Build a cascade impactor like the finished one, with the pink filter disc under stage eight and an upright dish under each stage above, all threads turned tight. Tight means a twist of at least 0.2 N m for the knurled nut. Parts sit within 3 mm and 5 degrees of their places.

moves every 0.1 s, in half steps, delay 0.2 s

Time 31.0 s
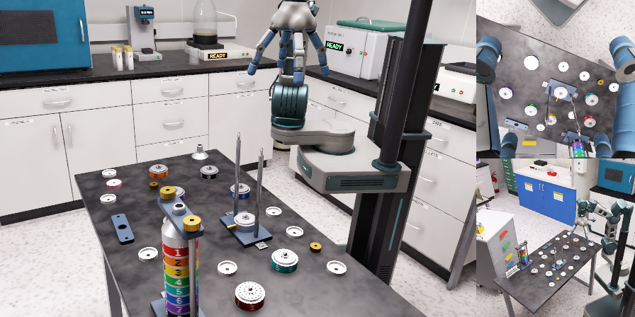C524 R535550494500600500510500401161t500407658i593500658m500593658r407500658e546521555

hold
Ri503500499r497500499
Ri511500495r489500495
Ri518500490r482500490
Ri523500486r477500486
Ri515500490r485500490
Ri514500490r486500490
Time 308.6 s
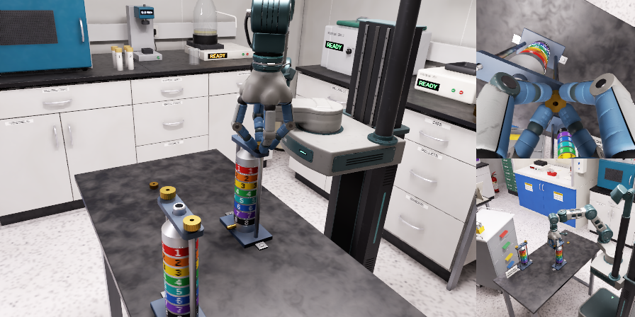C524 R517580444500600500505500400019t500481654i519500655m500518655r481500654e526512516

R498498501500612500500
R498498501500612500500e498506501
R500498500500610500500
R500498500500610500500
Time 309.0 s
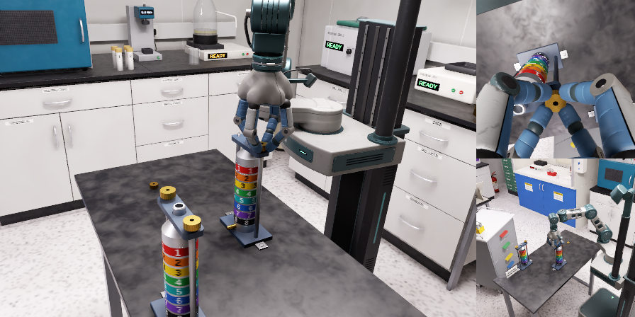C524 R517580444500600500432500427019t500481654i519500655m500518655r481500654e526512516

R500498500500612500500
R500498500498612501500
R500498500498612501500
R500498500500610500500
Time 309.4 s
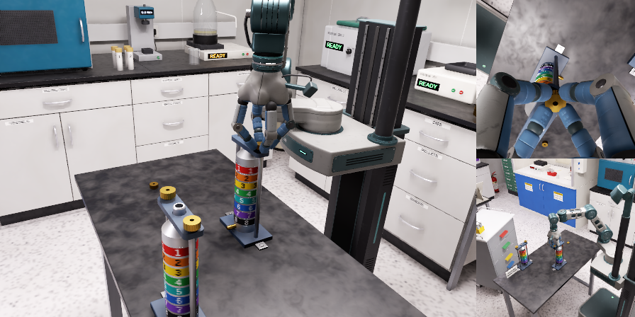C524 R517580444500600500400500500019t500481654i519500655m500518655r481500654e526511516

R500498500499610498500
R500498500500610500500
R500498500500612500500
R500498500500588500500e498506501
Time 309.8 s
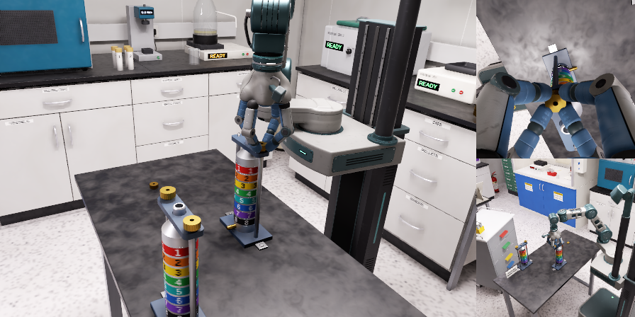C524 R517580444500600500432500573019t500481654i519500655m500518655r481500654e526510516

R498498501500542500500
R498498501500510500500
hold
hold
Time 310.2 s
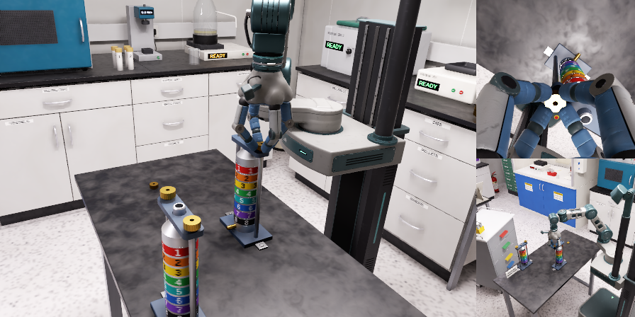C524 R517580444500600500465500594019t500481654i519500655m500518655r481500654e526511516

R500498500500498500500t500509496i484500491m500484491r515500492
R500498500500492500500t500501500i499500500m500501500r499500500
R500498500500478500500t500499500i501500500
R500498500500462500500
R498500501500432500500i499500499
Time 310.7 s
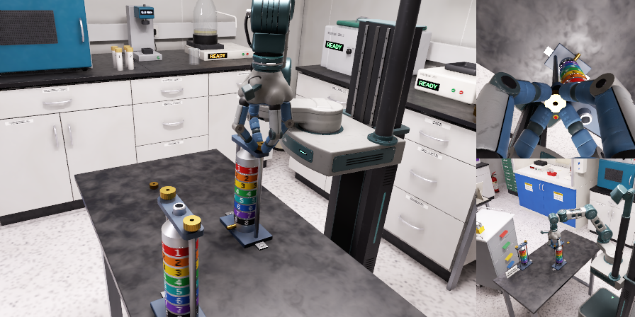C524 R517580444500600500461500592022t500480655i520500656m500520655r480500655e526511516

R500500500500406500500
R500500500500394500500t500502499m500498499r502500499
R500500500500392500500i498500499
R500500500500390500500m500497499r503500499
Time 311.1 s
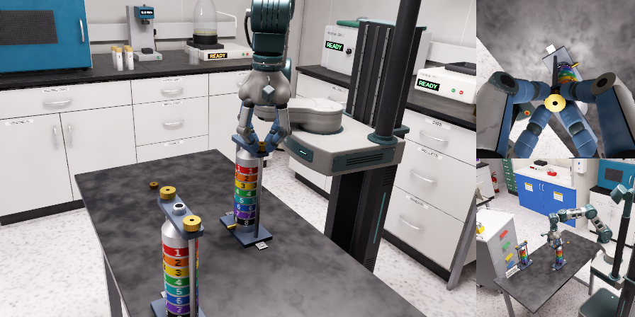C524 R517580444500600500419500558023t500478654i521500655m500521655r479500655e526511516

R500500500500390500500t500502499
R500500500500392500500t500503499i497500499r503500499e499508498
R500500500500392500500m500497499r503500499
R498498501500392500500r504500499
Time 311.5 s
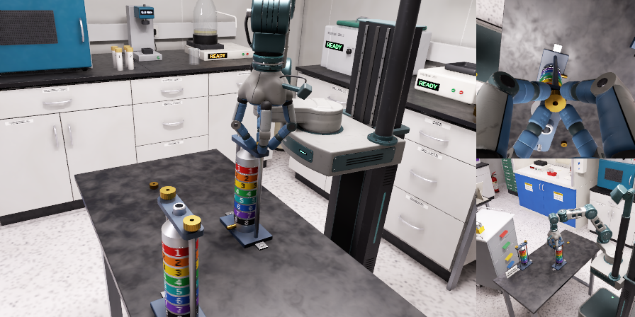C524 R517580444500600500402500481023t500479654i521500655m500520655r479500655e526511516

R498500501502392499500t500503499m500496499
R500500500502392499500i496500499
R500500500500390500500r504500498
R500500500500390500500i496500498m500496498
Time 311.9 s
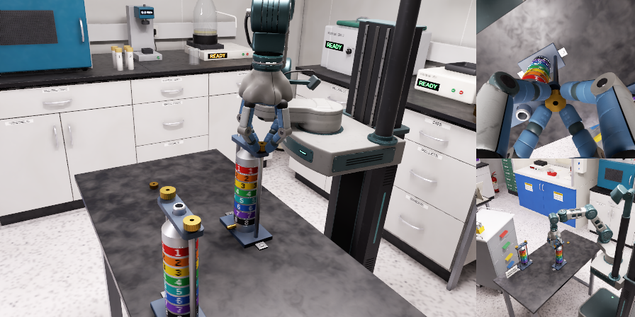C524 R517580444500600500445500416022t500479654i521500656m500520656r480500655e526511516

R498500501500400500500i496500498
R498500501500436500500t500504499i495500498
Rt500504499i495500498m500495498r504500498
Rt500504498m500495497r504500497
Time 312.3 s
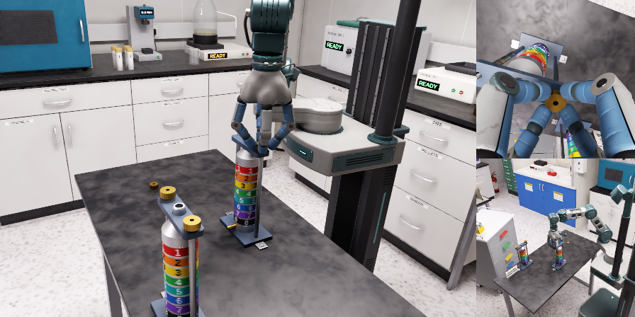C524 R517580444500600500517500401022t500479654i521500656m500520656r480500655e526511516

R500500500
Rt500499501i496500499m500496499r503500500
R500500500500504500500t500507497i483500492m500484492r515500493
R500500500500508500500t500516492i472500483m500472484r527500485
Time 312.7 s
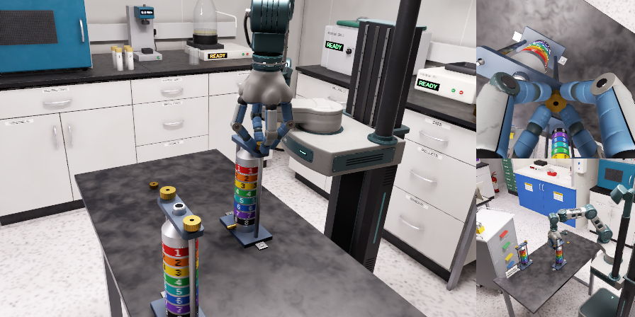C524 R517580444500600500521500402022t500480655i521500656m500520655r480500655e526511516

R498500501500514500500t500520489i468500479m500468479r531500480e498506501
R498500501500528500500
R498500501500562500500m500470480
R498500501500594500500t500518490
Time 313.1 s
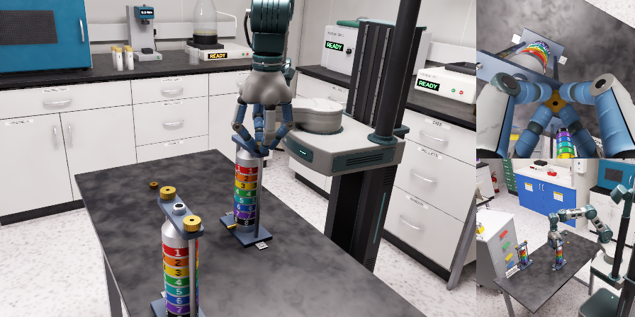C524 R517580444500600500509500400019t500481654i519500655m500518655r481500655e526512516

R498498501500608500500
R498498501500610500500
R500500500500612500500e500504500
R500498500500612500500
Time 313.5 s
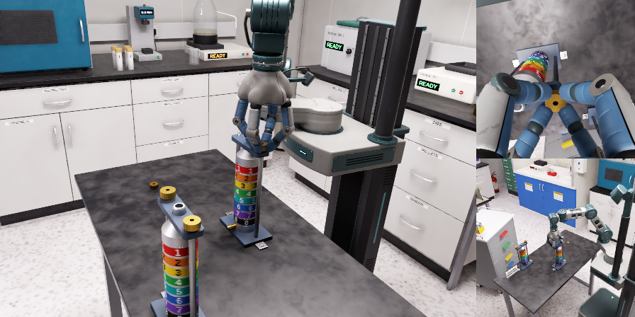C524 R517580444500600500439500421019t500481654i519500655m500518655r481500655e526511516

R500498500500612500500
R500500500500612500500
R500498500500610500500
R500498500500610500500
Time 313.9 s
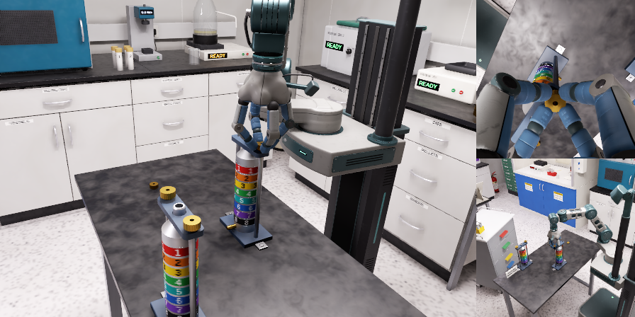C524 R517580444500600500400500492019t500481654i519500655m500518655r481500655e526511516

R500498500500612500500
R500498500500612500500e498504501
R500498500500610500500
R500498500498602501500
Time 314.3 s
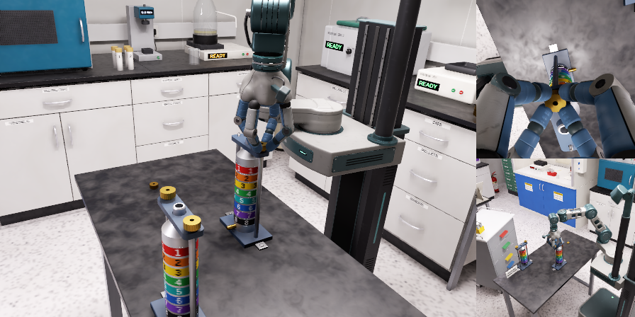C524 R517580444500600500426500567019t500481654i519500655m500518655r481500655e526511516

R500498500500566500500
hold
R500498500500504500500
hold
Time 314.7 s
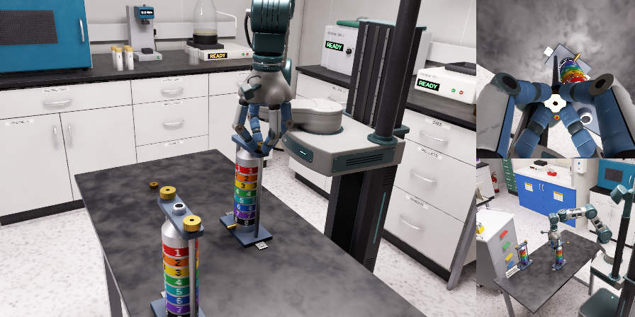C524 R517580444500600500467500594019t500481654i519500655m500518655r481500655e526511516

hold
R500498500500496500500t500514493i476499486m500477487r523499486
R500498500500490500500t500505498i491500496m500492496r508500496
R500498500500478500500t500499500i501500500m500501500r499500500
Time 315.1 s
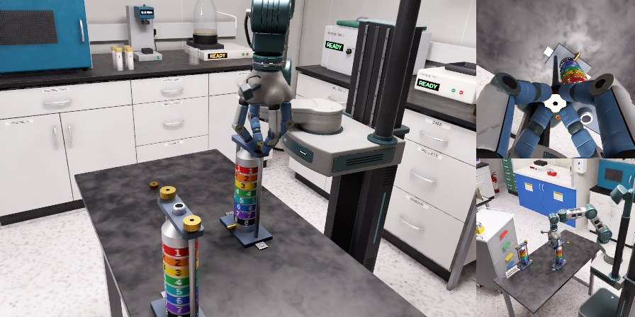C524 R517580444500600500466500594019t500481654i519500655m500518655r481500655e526511516

R500500500500462500500t500499500i501500500r499500500
R500500500500432500500
R500500500500406500500
R500500500500394500500
